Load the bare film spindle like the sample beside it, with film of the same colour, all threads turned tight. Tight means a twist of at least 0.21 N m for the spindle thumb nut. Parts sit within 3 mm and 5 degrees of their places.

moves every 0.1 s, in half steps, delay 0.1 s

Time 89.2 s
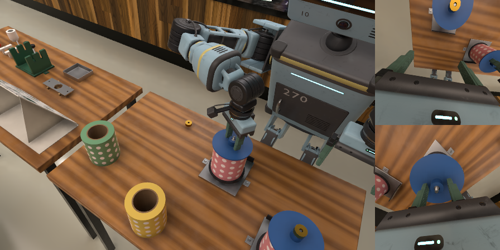C546 R538652378499600500463500593046e496595443 L590620326501600501422500562110e666580319

R497438504e508468507
R491426516500498500500e507460521
R480426534500496500500
R472448549502494499500
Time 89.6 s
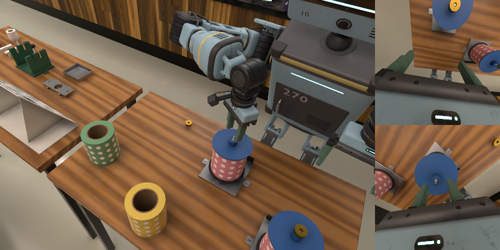C546 R537640379499600499462500593046e497589445 L590620326500600501422500562110e666579319

R466480559502492499500
R462520564500492500500
R461550566500492500500
R460566569500492500519
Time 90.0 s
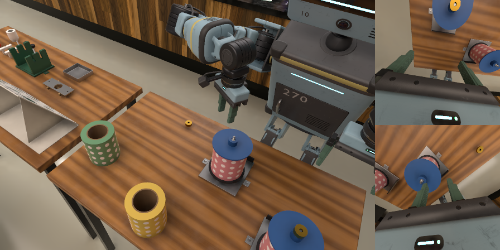C546 R530636391500600500457500590046e493590459 L590620326500600501422500562110e666580319

R460570569502492499500e484544584
R459572572502490499500e492540586
R459570572500490500500e498546585
R459572572500492500500
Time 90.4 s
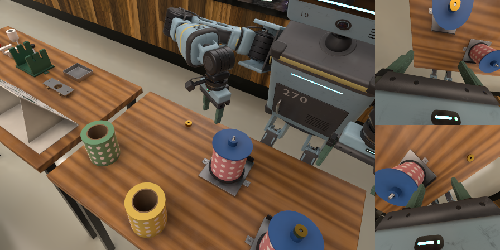C546 R521651406500600500451500587065e489600477 L590620326500600501422500562110e666580319

R459574572500492500500
R459572572500490500500
R459570572501490502500
R461566566501492502500
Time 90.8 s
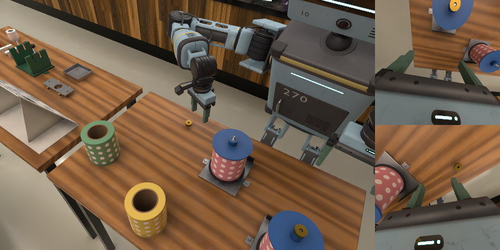C546 R511669424500600499444501583065e493613502 L590620326500600501422500562110e666579319

R464560560500494500500
R473546546500494500500
R483530532
R491516516
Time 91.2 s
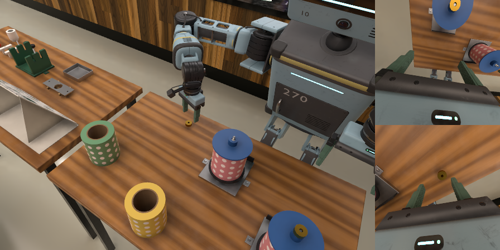C546 R504679435500600499441501580065e498617512 L590620326500600501422500562110e666579319

hold
R500500500
hold
hold
R500508500
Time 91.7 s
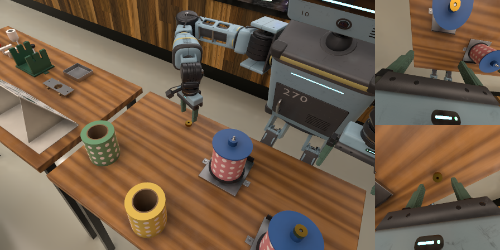C546 R503681437500600500440500580065e499618514 L590620326501600501422500562110e666579319

R500520500
R500534500
R500544500500498500481
R500544500
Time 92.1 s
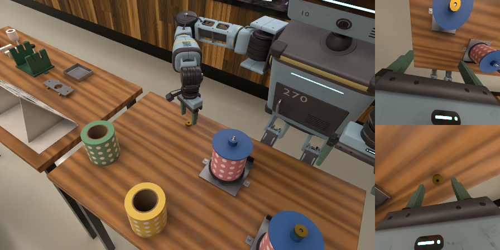C546 R503688437500600500440500580063e499619513 L590620326501600501422500562110e666579319

R500538500500500500500
R500530500
R500522500
R500510500
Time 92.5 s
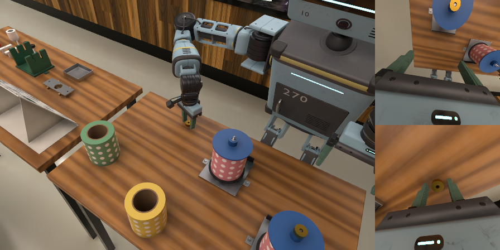C546 R503695437500600500440500580046e498620512 L590620326501600501422500562110e666579319

hold
hold
R500500500500500500477
hold
hold
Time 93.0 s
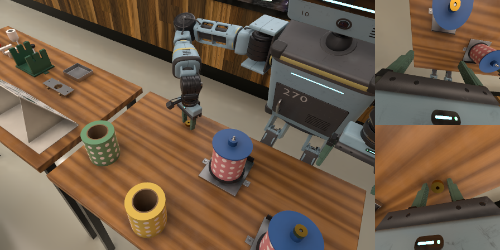C546 R503695437500600500440500580044e498620512 L590620326501600501422500562110e666579319

hold
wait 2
R500494500500500500493
R500486500
R503470494500498500500
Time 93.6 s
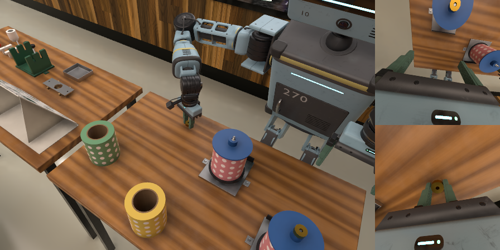C546 R503695437500600500440500580028e498620512 L590620326501600501422500562110e666579319

R509454486500494500504
R516442471500484500500
R527440454500476500500e476478456
R534436441500470500500
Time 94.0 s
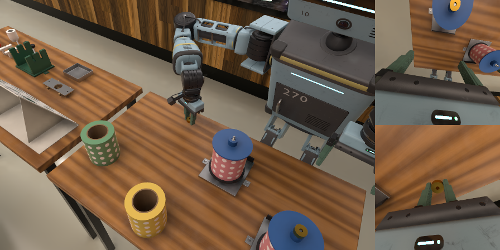C546 R505686434500600499435501576028e497619510 L590620326501600501422500562110e666579319

R536432435500468500500
R537432434502466499500
R537432434502466499500
R537432434500466500500
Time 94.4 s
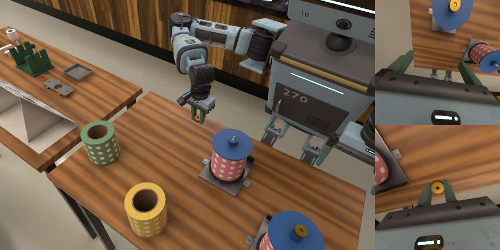C546 R513671421500600500419500559028e491612495 L590620326501600501422500562110e666580319

R537432434500466500500e490458422
R536432435499468498500e501452425
R538432436499468498500e504456423
R538432436498466501500e509460423
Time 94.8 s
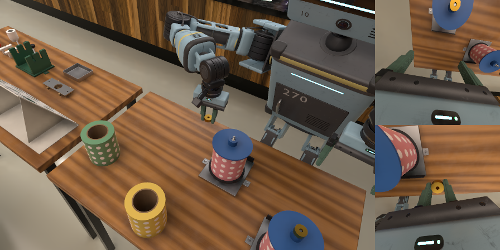C546 R521656406500600500407500536028e489603477 L590620326501600501422500562110e666580319

R536432435498466501500
R536434435500468500500
R537438434500468500500
R535454438500470500500
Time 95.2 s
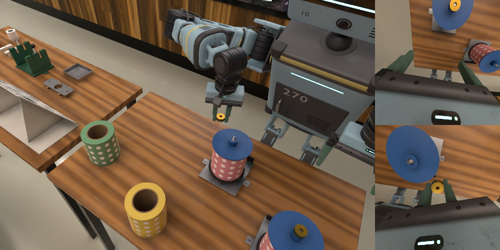C546 R529642392500600500401500511028e492594460 L590620326501600501422500562110e666579319

R534472441500474500500e523480438
R528488451498480501500e522486447
R520496466498486501500e517490464
R510498481
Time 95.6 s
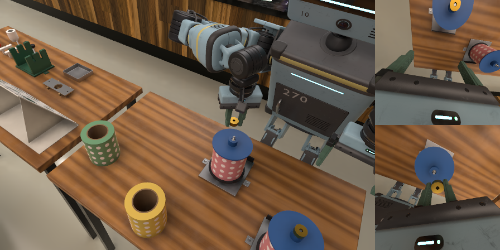C546 R536635380500600500400500491028e497590445 L590621326501600501422500562110e666580319

R503500494500498500500
hold
hold
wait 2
R500508500
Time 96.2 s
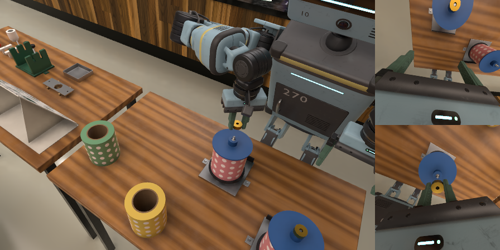C546 R538634377500600500401500488028e498589443 L590620326501600501422500562110e666580319

R500516500
R500528500
R499536498
R500534500
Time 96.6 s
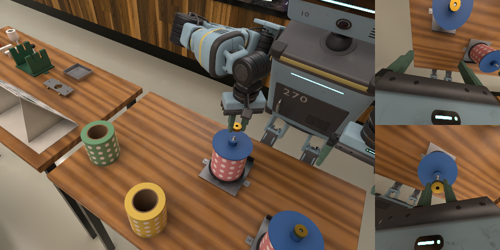C546 R538638377500600500401500488028e497591443 L590620326501600501422500562110e666580319

R498524501
R500516500
R500514500
R500514500
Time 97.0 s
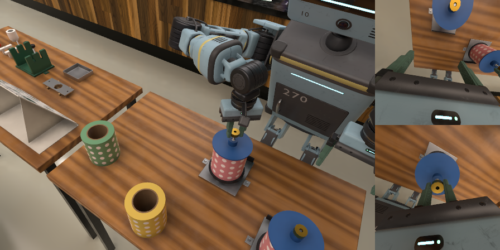C546 R538644377500600500401500488028e496594442 L590620326501600501422500562110e666580319

R500512500
R500512500
R500510500500506500500
R500506500500542500500e501494502
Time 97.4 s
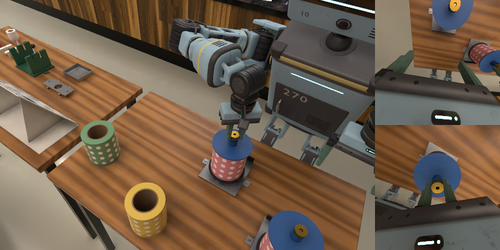C546 R538647377500600500401500488027e496596442 L590620326501600501422500562110e666580319

R500504500499582498500
R500504500499602498500e505482504
R500504500500606500500
R500504500500606500500
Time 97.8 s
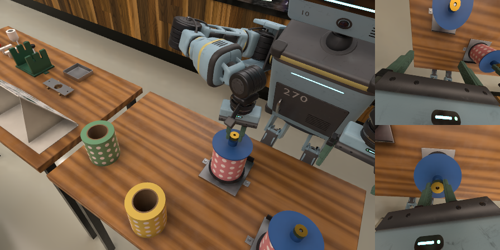C546 R538647377500600500407500538027e497593443 L590621326501600501422500562110e666580319

R500504500499604498500e505482504
R500504500499604498500
R500504500499604498500
R500504500499606498500e506482503
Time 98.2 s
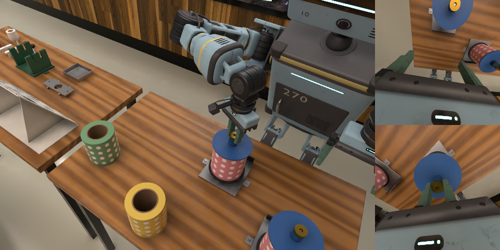C546 R538647377500600500461500592027e498589443 L590620326500600501422500562110e666579319

R500504500499606498500
R500504500499604498500
R500504500499604498500e508480502
R500502500499606498500
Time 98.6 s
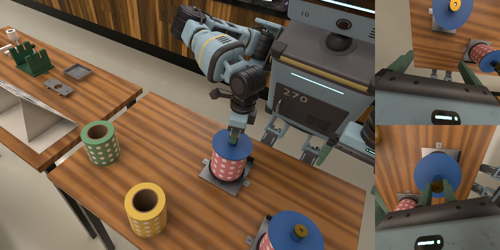C546 R538647377500600500537500593027e499586444 L590620326501600501422500562110e666580319

R500502500500604500500
R500502500500604500500e513476500
R500502500499604498500
R499502498500604500500
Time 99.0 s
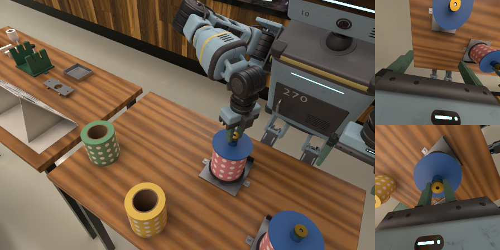C546 R538647377500600500595500530027e502579445 L590621326501600501422500562110e666580319

R499502498500604500500e514474501
R499502498499604498500
R499502498499604498500e517472502
R499502498500604500500
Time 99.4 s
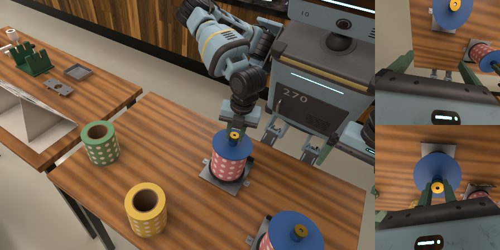C546 R538647377500600500593500462027e504575445 L590620326500600501422500562110e666580319

R499502498500604500500e504492500
R499502498499604498500
R497502499499604498500e498504501
R497502499500604500500e498502501
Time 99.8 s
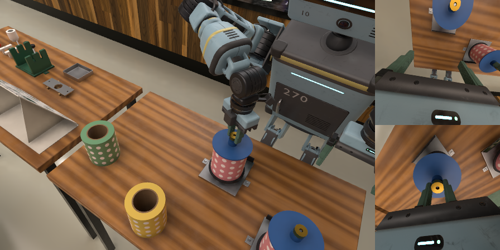C546 R538647377500600500539500408027e507572445 L590620326500600501422500562110e666579319

R497502499500604500500e496506500
R497500499499604498500
R497500499499598498500
R497500499500560500500
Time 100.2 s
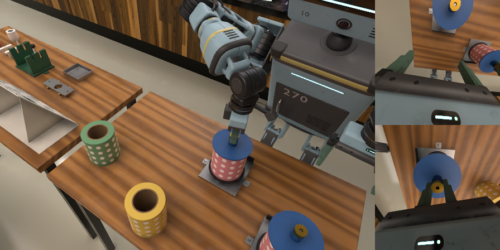C546 R538647377500600500463500407027e507572445 L590620326500600501422500562110e666580319

R498500501500520500500
hold
hold
R498502501500456500514e479530500
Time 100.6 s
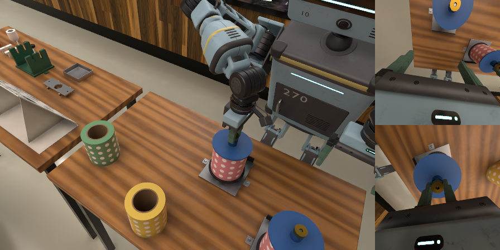C546 R538647377501600500439500421027e508570445 L590620326500600501422500562110e666579319

R498502501501412502500
R498502501500394500500
R502500499500392500500
R502500499498394501500
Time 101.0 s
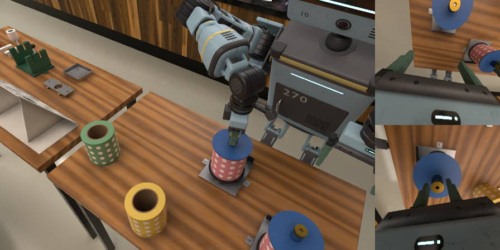C546 R537648377500600500497500400041e503578445 L590620326501600501422500562110e666580319

R500500500498394501500
R498500501500396500500e490520498
R500500500501394502500
R502500499500394500500
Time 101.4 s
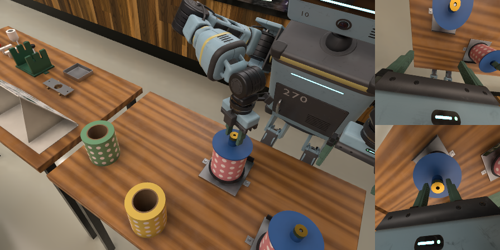C546 R538648377500600500562500421041e500582445 L590620326500600501422500562110e666580319

R500502500500396500500
R500500500500396500500e494518497
R500500500501394502500
R500500500500394500500
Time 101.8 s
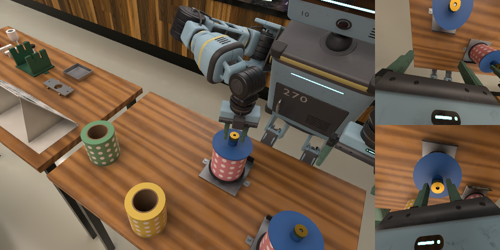C546 R538648377500600500599500489041e499587444 L590621326501600501422500562110e666580319

R500500500500394500500e493518499
R500500500500394500500
R500500500500394500500
R500502500500394500500e495518498
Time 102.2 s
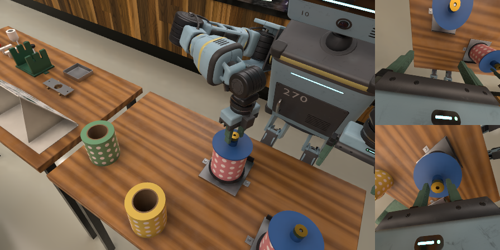C546 R538647377500600500577500564041e497591443 L590620326500600501422500562110e666579319

R500502500500394500500
R500500500500396500500
R500500500500396500500e499506498
R500500500500394500500e502496499
